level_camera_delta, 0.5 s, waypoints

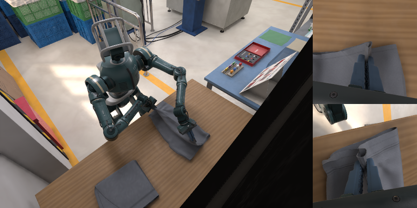R -66 1074 873, 33 88 35, 61 -48 63, 9. L 184 1033 575, 40 79 -46, -84 13 -52, 4. Base. Camera 1945, -4 76 65, 100 5 0

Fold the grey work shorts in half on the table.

R492515492502500498499 L482532478496504496498 B500500500
